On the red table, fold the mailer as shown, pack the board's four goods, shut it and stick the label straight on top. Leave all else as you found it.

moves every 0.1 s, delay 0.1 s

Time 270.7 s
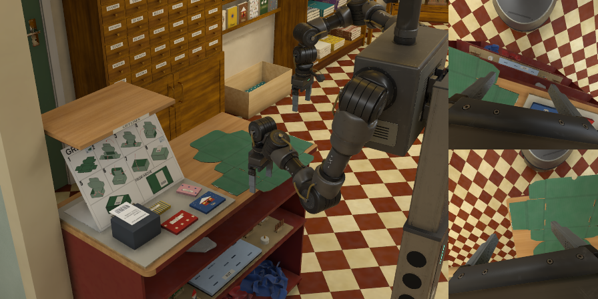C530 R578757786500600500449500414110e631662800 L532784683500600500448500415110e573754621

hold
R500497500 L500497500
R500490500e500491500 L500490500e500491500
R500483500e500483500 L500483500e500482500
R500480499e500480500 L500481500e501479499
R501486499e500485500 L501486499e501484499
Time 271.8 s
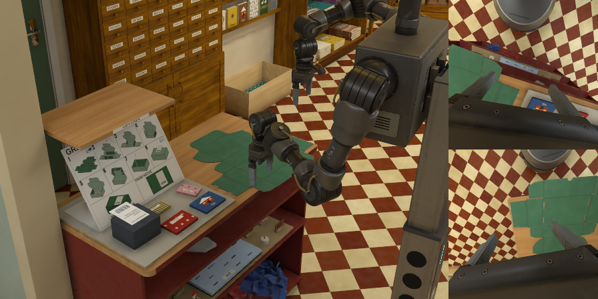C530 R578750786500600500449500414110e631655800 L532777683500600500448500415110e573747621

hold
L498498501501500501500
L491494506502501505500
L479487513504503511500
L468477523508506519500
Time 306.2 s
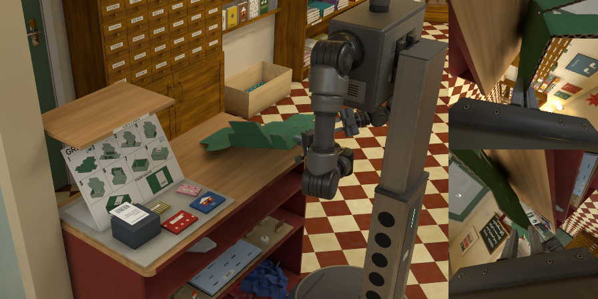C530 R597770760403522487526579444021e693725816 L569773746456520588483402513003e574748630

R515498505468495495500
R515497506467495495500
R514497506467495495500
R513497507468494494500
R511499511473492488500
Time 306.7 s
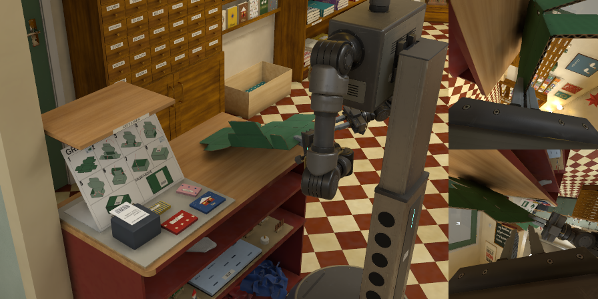C530 R604768763407518468537536414021e696714825 L569773746456520588483402513003e574748630

R506501516481489481500
R500504520492487476500
R496507521503485473500
R494508522510483473500
R494507522513483473500e472470527
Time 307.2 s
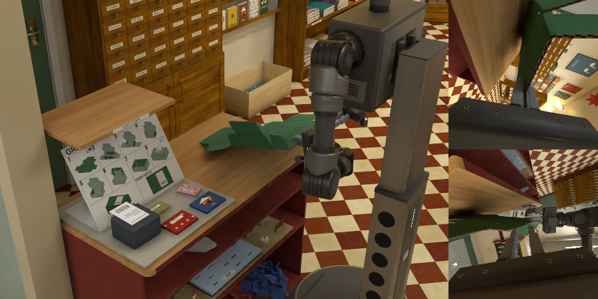C530 R607770771423536447556498417021e693699837 L569773746456520588483402513003e574748630

R495506520512485476500
R496504517510488481500
R498503511506492488500
R499501505503496494500
hold
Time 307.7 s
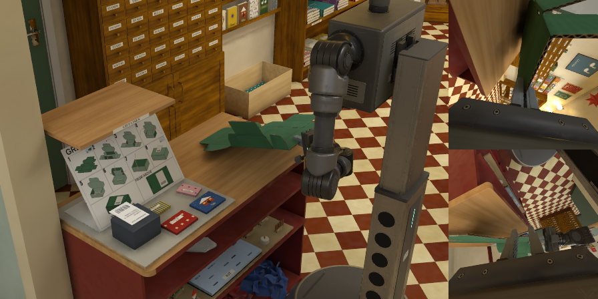C530 R604772780454567442571488430021e681689846 L569773746456520588483402513003e574748630

hold
hold
R497509494500499500478
R493517488
R486514480
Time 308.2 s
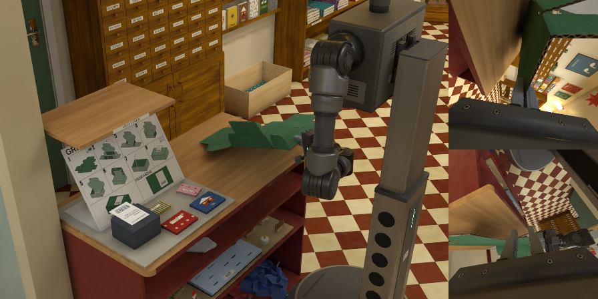C530 R604773780456569442572488431018e679690846 L569773746456520588483402513003e574748630

R481503476
R483485482499501502500
R488471490498501503500
R486464496
R480466495
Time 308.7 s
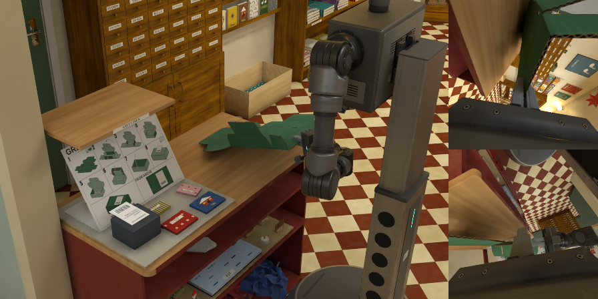C530 R597772771455567441572488431000e673695845 L568773746456520587483402513003e574748630

R472477489e472498505
R468488480e463508501
R469498472e460516496
R473503470e462520492
R480507473e470521490
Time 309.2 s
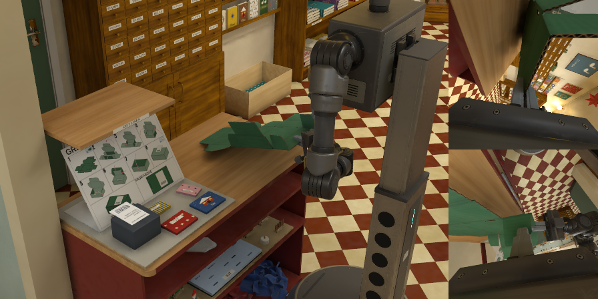C530 R585762764455567441572488431000e660696846 L569773746456519588483402513003e574748630

R488510479e480517491
R494507487
R499502497
R506496511
R513490524
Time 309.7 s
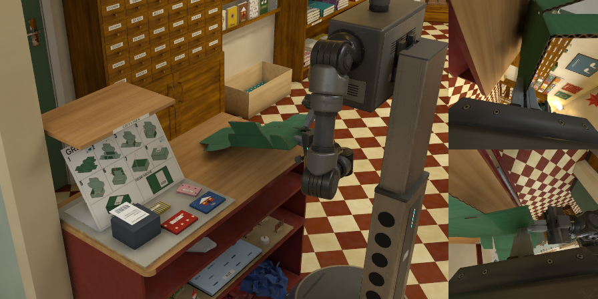C530 R579765755454566441572488431000e650703843 L569773746456520588483402513003e574747630

R520484538501500499500
R522482546502499498500
R512489551501499498500
R497500551499498498500
R481512549
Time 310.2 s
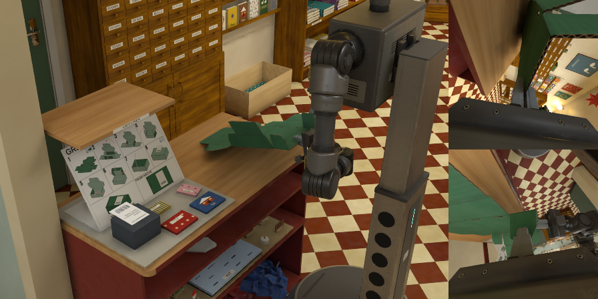C530 R586759773456568442572488432000e664689849 L569773746456520588483402513003e574748630

R471519546498498498500e477497503
R466523542498498498500
R465524543498498498500
R466524542498498498500
R466524542499498498500
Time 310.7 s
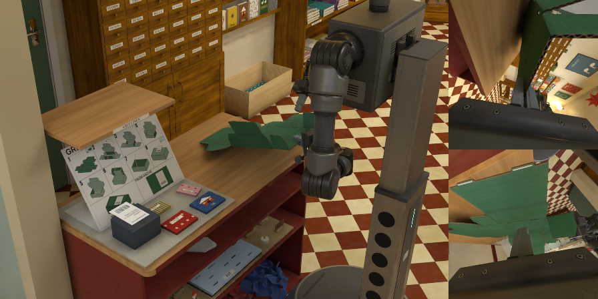C530 R573768796460567438574483435000e654688850 L569773746456520588483402513003e574748630

R469528541499499497500
R473534538500500497500
R482542527500500497500
R491546513501501497500
R493540495
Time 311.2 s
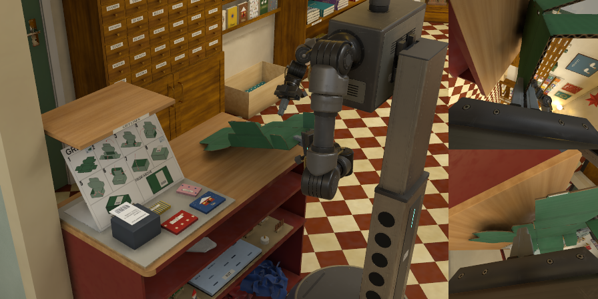C530 R559783814465567435575478437000e632695843 L569773746456520588483402513003e574748630

R490529482
R486515475
R485504477501500500500 L500500500500500499500
R489490487501500503500 L500499500497500496500
R494479497501500507500e515489512 L500497500494500493500
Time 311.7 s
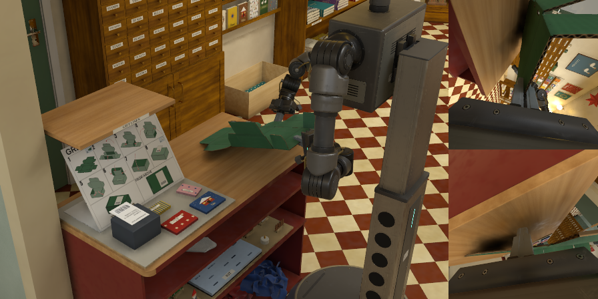C530 R553795807465568436574478436000e624703836 L569773746456520588482402513003e574748630

R497471503501500509500 L501496501492501491500
R495468502501499509500 L500497501492501491500
R488470498 L500498500494500493500
R480475493500500502500 L499500499497500497500e497500502
R474484486 L499501499501500502500
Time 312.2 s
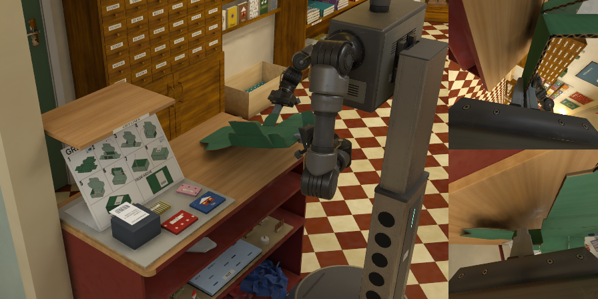C530 R550782806458565437576488437000e630697841 L569771746460534585470408523003e574748630

R472493480 L501502500504501505500
R472500474 L501502500505501507500
R474504471 L502502500506501507500
R480508473 L501502500506501507500
R486510479 L501502500505501506500
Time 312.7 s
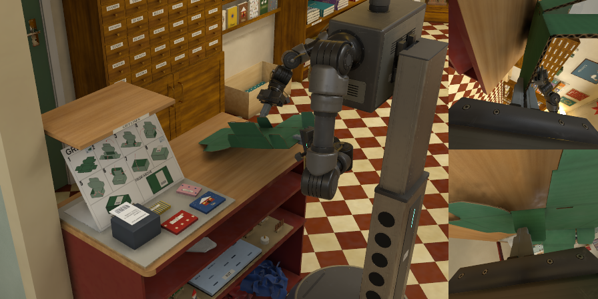C530 R537779796458565436576487437000e620698837 L568772746456527586477404518003e574748630

R493508489 L501500500503501504500
L501499501502501502500
hold
R501500500
hold
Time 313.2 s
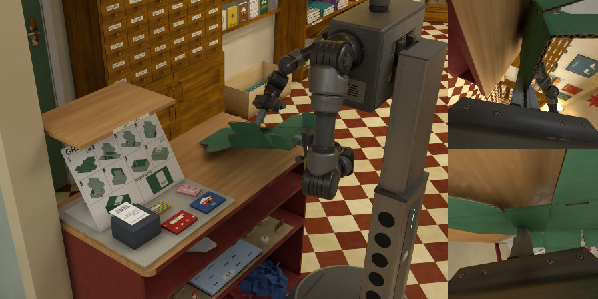C530 R533782790458565436576488437000e616701833 L569773746455520587483402514003e575748630

hold
hold
R509495509500500498500 L500500500
R519489520500500496500
R529482532499500494500
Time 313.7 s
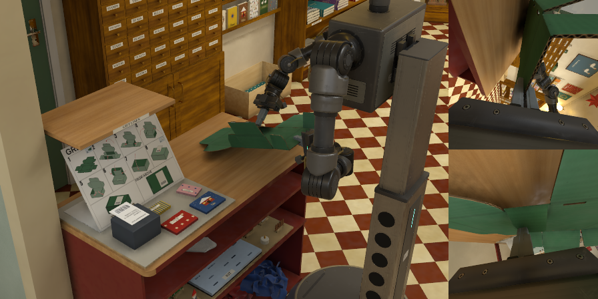C530 R535781792459565437576486436000e617701834 L569773746456520588483402514003e574748630

R535480537499500493500
R541482538499500494500e529475522
R546488535499500497500e536481520
R550496531498499501500e542488516
R552502527498499504500
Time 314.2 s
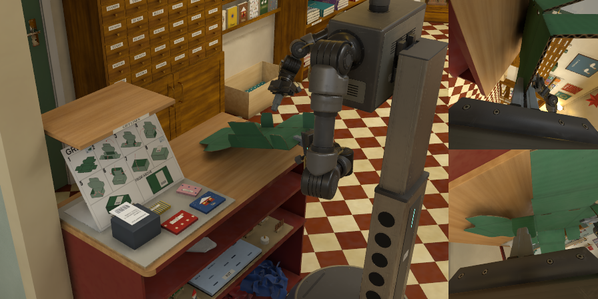C530 R554773810464568436574480436000e631690845 L569773746456520588483402513003e574748630

R555504522499499505500
R556505515499499506500
R557504504499499506500
R557506494498499505500
R551511487499498505500
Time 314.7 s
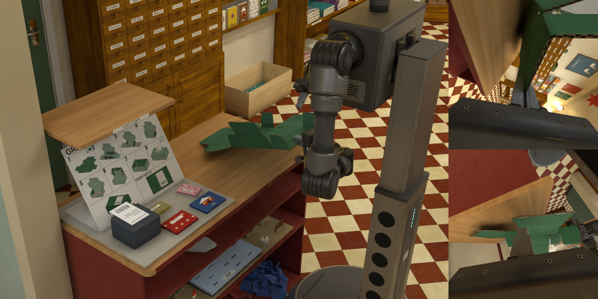C530 R582775818459563434577485438000e656688850 L569773746456520588483402514003e574748630

R544518484499499504500
R523525482
R502528479e493517494
R484518474
R476504472
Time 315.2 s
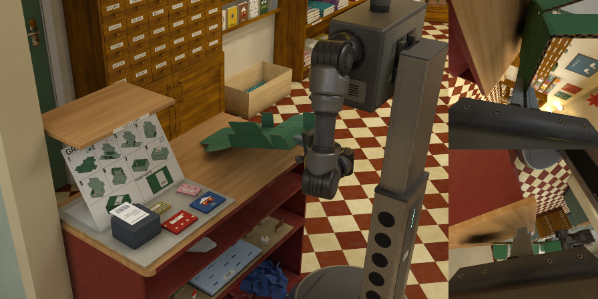C530 R595785809457560432578488439000e668693847 L569773746456520587483402514003e574748630

R475484475501499499500
R477471479503499498500
R477464482503499498500
R476466480502500498500
R471471476501500499500
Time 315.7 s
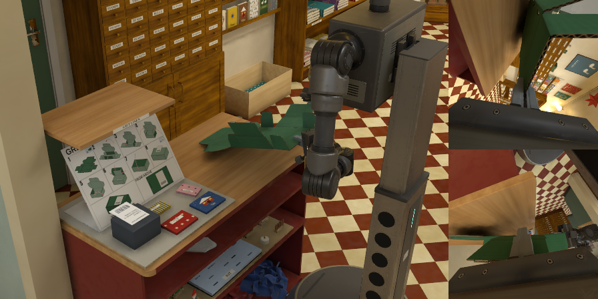C530 R583775798459563434579488439000e662692848 L569773746455520587483402513003e574748630

R467477473
R464482471e468501500
R463485470
R464494467
R465502466
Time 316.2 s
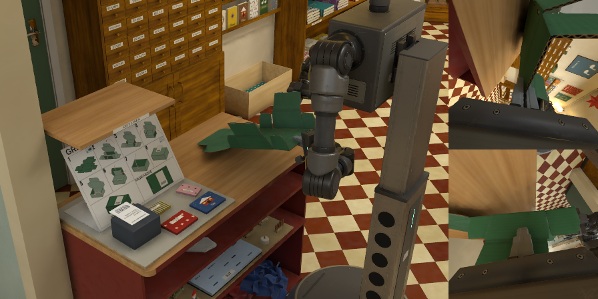C530 R567765784459564435578488439000e650691848 L569773746455520587482402513003e575748630

R471504470500500500500
R479502475
R489500485
R496500494
hold
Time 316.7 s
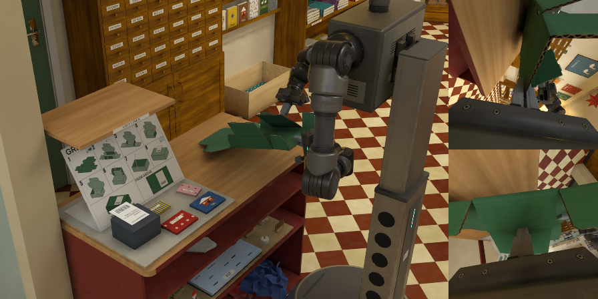C530 R556766772459564435578488439000e636697844 L568773746455520587483402513003e575748630

R500500500
hold
R504499505500500499540
R511498515498500498540
R520497529497500496540
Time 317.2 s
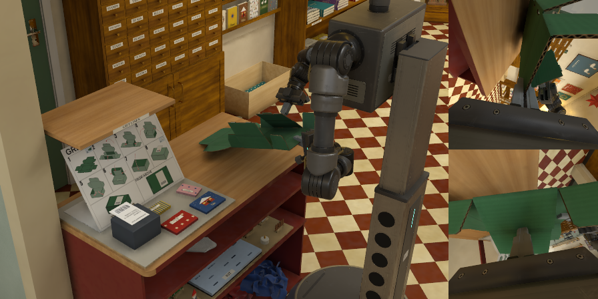C530 R557766773460564434578487439003e637697844 L569773746456520587483402514003e575748630

R528496539496500494540
R532495545495500494540e526479512
R532496547494500494540
R522504545494497495540
R504518539494493497540
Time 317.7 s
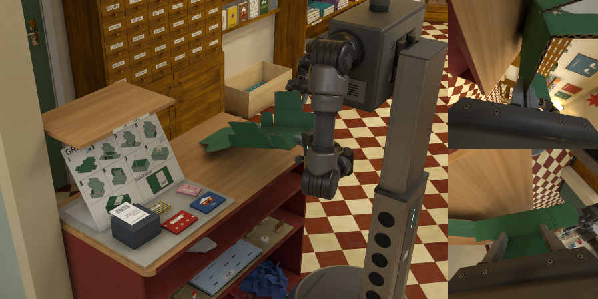C530 R571764794466562429577475441075e648689849 L569773746456520588483402513003e574748630

R486531531495490499528
R475539523495488501500
R474542512496488503500
R480543499497488504500
R488539485498489503500
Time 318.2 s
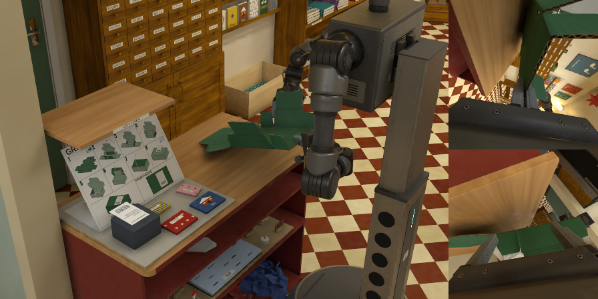C530 R563781806479555419586471458110e626694842 L568773746456520587483402513003e574748630

R491532475498491502500
R491522470499494501500
R487511471500497501500
R485504474
R485501477
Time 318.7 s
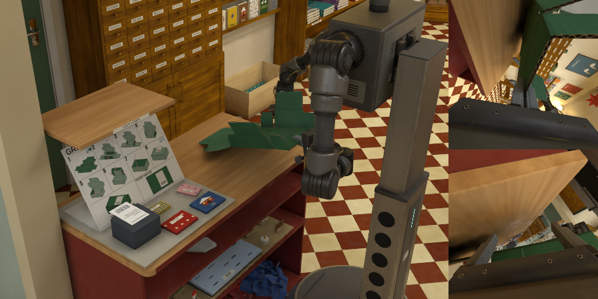C530 R558792794487552415591472469110e609704826 L569773746456520588483402513003e574748630

R490500483
R495499491
R499500498
hold
hold
